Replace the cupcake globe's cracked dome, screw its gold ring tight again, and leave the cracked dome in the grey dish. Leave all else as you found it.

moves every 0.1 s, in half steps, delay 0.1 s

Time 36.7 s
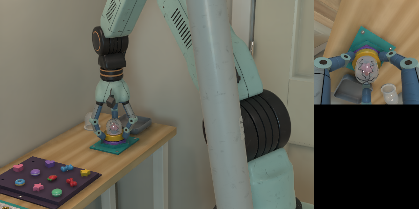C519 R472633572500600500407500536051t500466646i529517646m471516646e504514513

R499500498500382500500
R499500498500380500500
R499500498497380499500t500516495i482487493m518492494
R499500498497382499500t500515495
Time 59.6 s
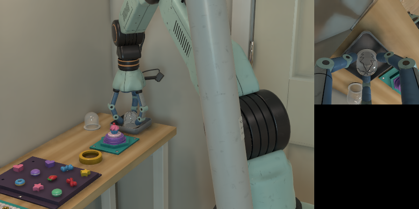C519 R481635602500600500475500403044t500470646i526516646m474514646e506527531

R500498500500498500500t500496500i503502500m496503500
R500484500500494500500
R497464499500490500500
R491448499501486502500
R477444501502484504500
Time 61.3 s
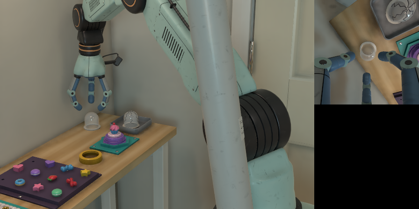C519 R452623602495600503505503400052t500466646i529517646m470517647e497531529

R500536500t500501500i498499500m502499500
R500538500t500504499i495497499m505497499
R500536500t500497501i503502501m497502501
R500528500t500503501i498499501m502499501
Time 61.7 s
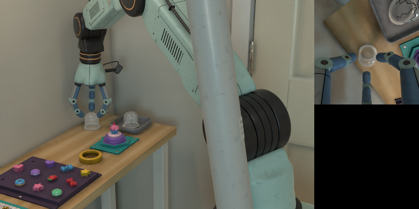C519 R452630602495600503505503400044t500469646i525515645m475515646e496534530

R500520500m502499501
R502514499t500505500
R500508500t500505500i496498500m504498500
Rt500501500i496498500m501499500
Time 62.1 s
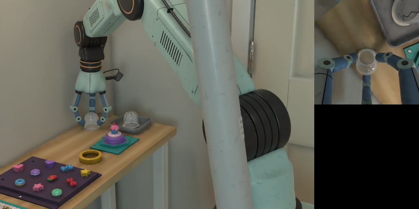C519 R452635602495600503505503400040t500472647i524514646m476514647e496536531

Rt500502499i498498499m503498499
Rt500506498i493495497m508495497
R500498500t500509497i491494496m510494496
R500484500500496500500t500508497
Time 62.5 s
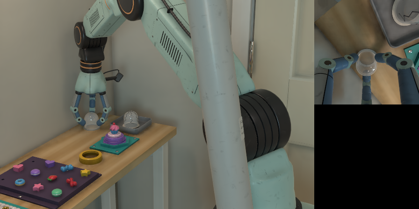C519 R452635602495600503505503400037t500473647i523513646m478513646e496536531

R502464499500494500500i491495496
R505440496500494500500i490495496
R509424485500492500500t500508497m510494496
R525436461500490500500i490494496
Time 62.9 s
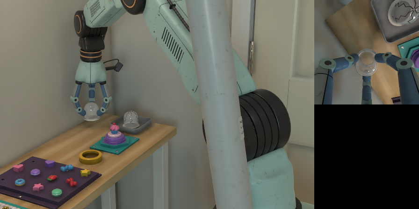C519 R453626601494600503509504400036t500474646i523513646m478513646e497532529

R541456437499490498500t500509497i489494496m511493495
R551476420497490499500m512493495
R553492415498490501500t500510496i487492494m513492494
R550498418500490500500
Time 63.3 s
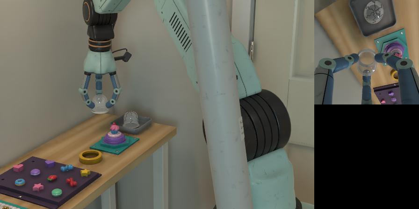C519 R462617587494600503517504401036t500474646i523513646m478513646e503518518

R546500429499490498500
R534500447497492499500
R521502467497494499500
R509502485
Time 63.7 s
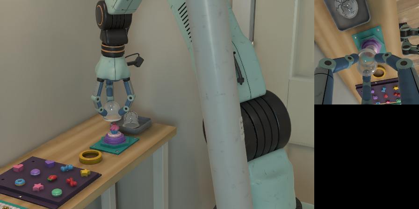C519 R471617573494600502523504403036t500474646i523513646m478513646e509508507

R502500495499498498500
hold
hold
R498514501
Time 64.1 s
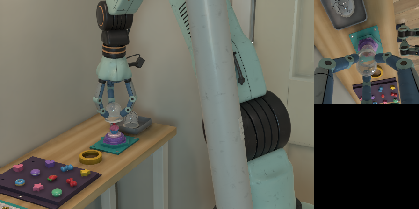C519 R472617572494600502524503403036t500474646i523513646m478513646e510507506

R498530501
R500536500
R500536500
R500532500
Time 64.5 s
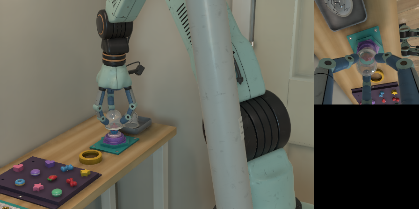C519 R471623572495600502524503403036t500474646i523513646m478513646e508509508

R500526500
R500518500
R500512500
R500506500
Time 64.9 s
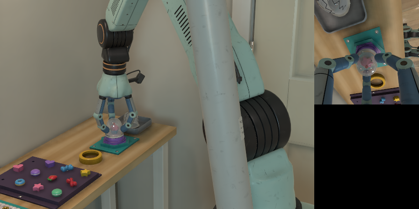C519 R471629572495600502524503403036t500474646i523513646m478513646e507511510

hold
hold
Rt500505499i493497498m506496498
Rt500499500i499500500m501500500
Rt500498500i502501500m498501500
Rt500496500i503502500m497502500
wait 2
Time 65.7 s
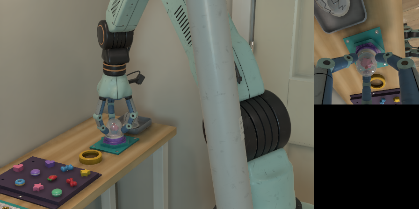C519 R471629572495600502524503403040t500471646i525514646m476514646e506511511

Rm498501500
Rt500499500i501500500
R500490500500498500500t500489500i510506500m489506500
R500474500500496500500t500489500
R498458494500494500500
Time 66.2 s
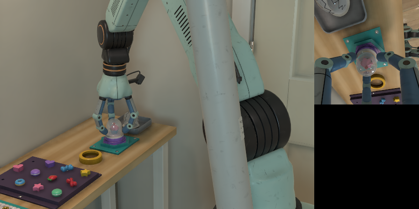C519 R471628572495600502525503403050t500467647i528516646m472517647e507511510

R493446488499492498500
R482450466498490496500
R466472438498490496500
R454490422498490496500
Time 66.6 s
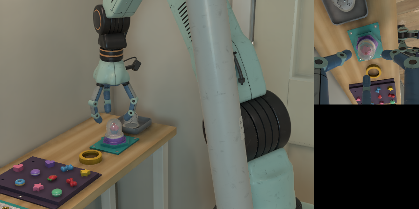C519 R469618569496600501530503405067t500458646i536521646m464521646e509507504

R453502418498490496500
R463526431498490496500
R474554454498490496500
R485564474499492498500
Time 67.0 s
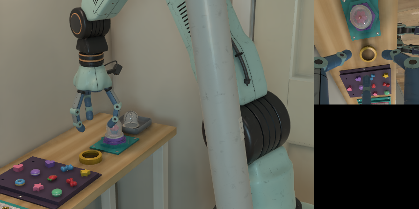C519 R460619552499600501538501407068t500458646i536521646m464521646e507504497

R494552490499494498500
R499534498
R500516500498498501500
hold
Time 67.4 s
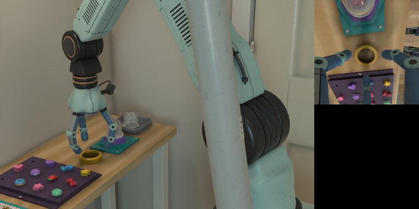C519 R458630548501600500542500409068t500458646i536521646m464521646e502508501

hold
R501510502i500499500m501500500
R501522502t500504499i495497499m505497499
R500528500t500501500i500500501m501500500
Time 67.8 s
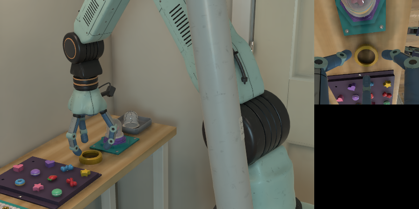C519 R458632548500600500543500409068t500458646i536521646m464521646e501509501

R498526501t500504499i495497499m505497499
R500520500t500504501i497498501m503498501
R500514500i496498500
Rt500504501i497498501m503498501
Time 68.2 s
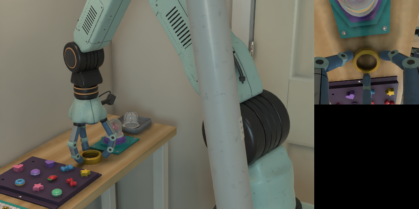C519 R458637548500600500543499409058t500463646i532518646m468519646e499511504

R500502500i498499500m502499500
Rt500510497i487492496m513492496
Rt500519493i476486490m524486490
R500498500t500520493i475486489m525486489
R500484500500502500500t500517494i478488490m523488490
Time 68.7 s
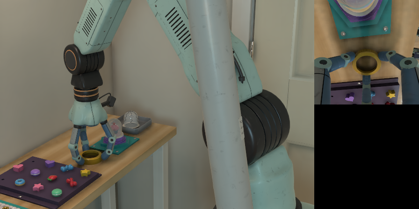C519 R458638548500600500543500409051t500467646i529517646m470517647e499511504

R500468500500504500500t500515494i479489491m521488491
R500442500500506500500t500514495i481489492m520489492
R503424503500508500500m519490492
R511424517500510500500m520490492
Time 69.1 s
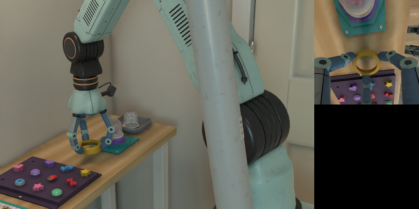C519 R458628548500600500539500408051t500467646i529517646m470517646e502508501

R519442535500510500500
R532464560500510500500t500515495i479489492m521489492
R543484577499508498500
R542494576499508498500
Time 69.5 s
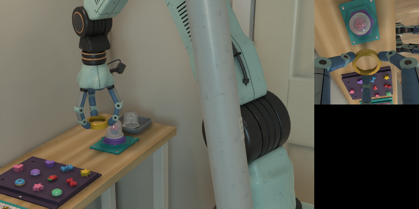C519 R464617559499600500532500405051t500467646i529517646m471517646e507505499

R536500565500510500500
R526500546502508499500
R517500530502506499500
R508500514
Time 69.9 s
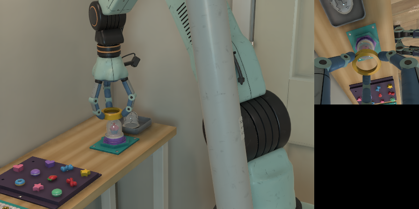C519 R471617571500600500526500404051t500467646i529517646m471517646e508508506

hold
R500500500
hold
R500502500
R500514500
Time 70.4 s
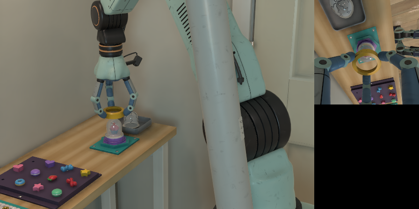C519 R472617572500600500526500403051t500467646i529517646m471517646e508508507

R500528500
R500536500
R500538500
R500538500
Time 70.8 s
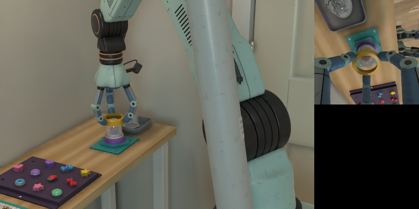C519 R472623572500600500526500403051t500467646i529517646m471517646e507510509

R500534500
R500526500
R500522500
R500516500
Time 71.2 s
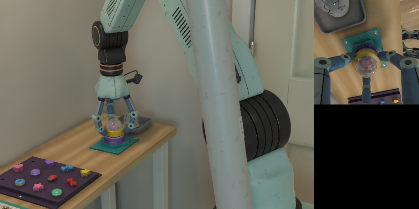C519 R472630572500600500526500403051t500467646i529517646m471517646e505512512

R500510500
hold
R500502500
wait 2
R500502500500550500500i479490491
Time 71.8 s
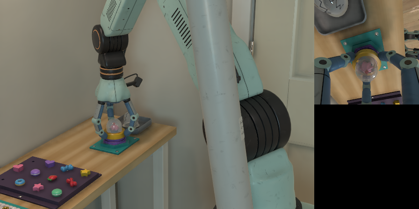C519 R472632572500600500526500403051t500467646i529517646m471517646e504513513

R500502500500600500500
R500504500502618499500
R500502500502618499500
R499502498500618500500i478490491m522489491
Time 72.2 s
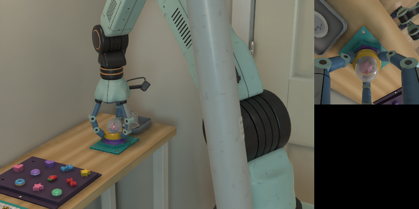C519 R472632572500600500467500406051t500467646i529517646m471517646e504513513

R500504500500618500500
R500502500500616500500
R500502500500618500500
R500502500500620500500t500516495i477489491m523488491
